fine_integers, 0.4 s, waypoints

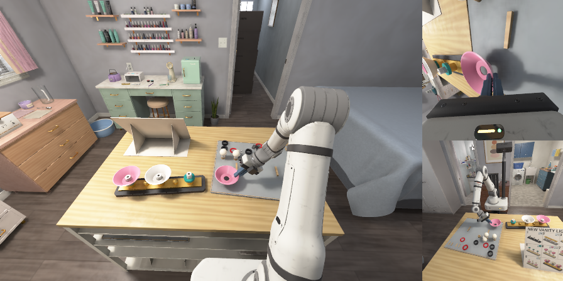R 518 38 877, -4 61 -79, 4 -79 -61, 2. Base. Camera 9 153 1514, 78 2 -63, 3 -100 0
51817,3760,87738,-24860,-650,316,222,0,0,0

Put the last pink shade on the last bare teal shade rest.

51952,17018,95101,-24951,-262,385,34,3,-1,1
